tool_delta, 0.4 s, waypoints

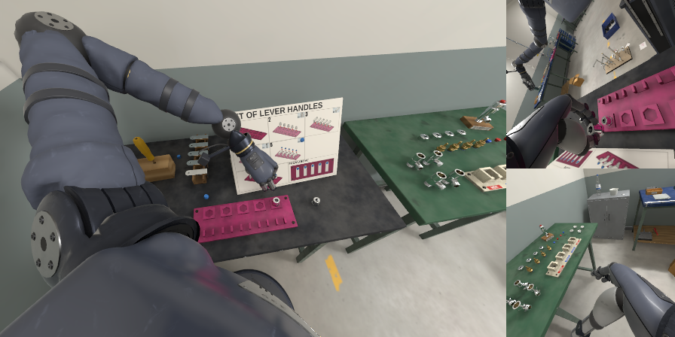R 827 331 38, -25 73 63, 97 17 18, 96, tips 15 -12 123, 21 106 124, 4 106 125, -13 107 122, -28 104 102. L 36 456 294, 27 94 20, -59 0 81, 14, tips 14 -31 124, 24 -58 125, 6 -62 125, -10 -43 56, -22 -42 51. Base. Head 35 52. Camera 1458, 0 79 61, 100 0 0

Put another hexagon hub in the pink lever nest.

R500500500500501501500i500500500r500500500 L547487553503499505486t501485495i498507497m500508497r500500500l501502502 B500500500
